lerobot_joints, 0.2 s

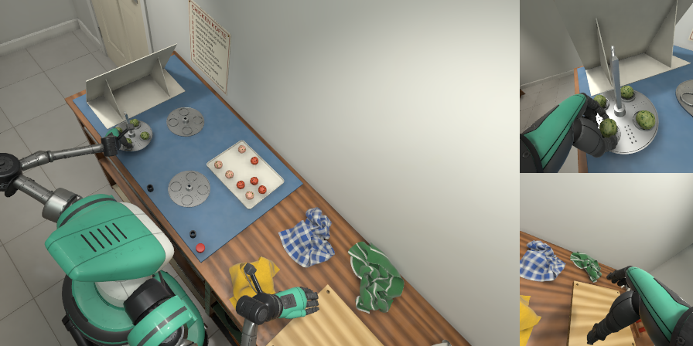R joints 107 98 -49 134 -101 98 -127, 378 -387 304, 21 -11 -97, 88 -41 24, 96, tips 15 -12 123, 21 106 124, 4 106 125, -13 107 122, -28 104 102. L joints 76 124 -79 134 47 -66 127, 350 552 61, 44 0 -90, 0 -100 0, 19, tips 15 -23 124, 15 -70 125, 7 -44 67, -10 -41 60, -21 -40 54. Torso joints 204. Base. Camera 67 -382 1354, 42 31 -85, 74 -66 13
{"right_j1.pos": 106.8, "right_j2.pos": 98.2, "right_j3.pos": -49.1, "right_j4.pos": 133.8, "right_j5.pos": -101.4, "right_j6.pos": 98.0, "right_j7.pos": -127.0, "right_grip.pos": 100, "right_thumb_x.pos": 15.0, "right_thumb_y.pos": -12.0, "right_thumb_z.pos": 123.1, "right_index_x.pos": 21.1, "right_index_y.pos": 105.7, "right_index_z.pos": 124.2, "right_middle_x.pos": 4.0, "right_middle_y.pos": 106.2, "right_middle_z.pos": 125.3, "right_ring_x.pos": -12.5, "right_ring_y.pos": 106.7, "right_ring_z.pos": 121.6, "right_little_x.pos": -28.1, "right_little_y.pos": 104.4, "right_little_z.pos": 102.2, "left_j1.pos": 76.0, "left_j2.pos": 123.6, "left_j3.pos": -79.4, "left_j4.pos": 134.0, "left_j5.pos": 46.8, "left_j6.pos": -65.6, "left_j7.pos": 126.8, "left_grip.pos": 20, "left_thumb_x.pos": 15.1, "left_thumb_y.pos": -23.1, "left_thumb_z.pos": 124.4, "left_index_x.pos": 15.2, "left_index_y.pos": -70.1, "left_index_z.pos": 125.2, "left_middle_x.pos": 6.6, "left_middle_y.pos": -44.4, "left_middle_z.pos": 66.8, "left_ring_x.pos": -9.8, "left_ring_y.pos": -40.6, "left_ring_z.pos": 59.8, "left_little_x.pos": -21.3, "left_little_y.pos": -40.3, "left_little_z.pos": 54.2, "t1.pos": 203.9, "forward.pos": 0.0, "left.pos": 0.0, "turn_left.pos": 0.0}

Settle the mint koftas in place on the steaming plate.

{"right_j1.pos": 106.8, "right_j2.pos": 98.3, "right_j3.pos": -49.1, "right_j4.pos": 133.8, "right_j5.pos": -101.4, "right_j6.pos": 98.0, "right_j7.pos": -127.0, "right_grip.pos": 100, "right_thumb_x.pos": 14.9, "right_thumb_y.pos": -11.9, "right_thumb_z.pos": 123.1, "right_index_x.pos": 21.1, "right_index_y.pos": 105.6, "right_index_z.pos": 124.3, "right_middle_x.pos": 3.9, "right_middle_y.pos": 106.2, "right_middle_z.pos": 125.3, "right_ring_x.pos": -12.6, "right_ring_y.pos": 106.7, "right_ring_z.pos": 121.6, "right_little_x.pos": -28.2, "right_little_y.pos": 104.3, "right_little_z.pos": 102.2, "left_j1.pos": 75.9, "left_j2.pos": 123.6, "left_j3.pos": -79.6, "left_j4.pos": 134.3, "left_j5.pos": 46.5, "left_j6.pos": -65.7, "left_j7.pos": 127.2, "left_grip.pos": 4, "left_thumb_x.pos": 15.9, "left_thumb_y.pos": -29.7, "left_thumb_z.pos": 123.5, "left_index_x.pos": 15.8, "left_index_y.pos": -64.3, "left_index_z.pos": 124.1, "left_middle_x.pos": 6.7, "left_middle_y.pos": -44.4, "left_middle_z.pos": 66.7, "left_ring_x.pos": -9.9, "left_ring_y.pos": -40.8, "left_ring_z.pos": 59.4, "left_little_x.pos": -21.0, "left_little_y.pos": -40.0, "left_little_z.pos": 54.5, "t1.pos": 203.9, "forward.pos": -0.1, "left.pos": 0.1, "turn_left.pos": 0.0}
